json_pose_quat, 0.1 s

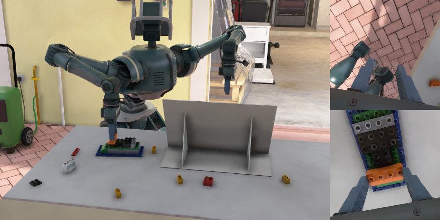R 213 -444 78, 3 -2 -100, 62 -78 3, 60. L 388 139 173, 0 0 -100, 61 -80 0, 40. Base. Camera 1402 -1509 737, -61 72 -33, 76 65 1
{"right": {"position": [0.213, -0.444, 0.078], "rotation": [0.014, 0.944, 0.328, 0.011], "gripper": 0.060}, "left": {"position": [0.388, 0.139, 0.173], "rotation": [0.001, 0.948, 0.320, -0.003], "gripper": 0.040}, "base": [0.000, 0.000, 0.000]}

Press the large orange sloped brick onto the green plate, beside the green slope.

{"right": {"position": [0.213, -0.444, 0.069], "gripper": 0.049}}
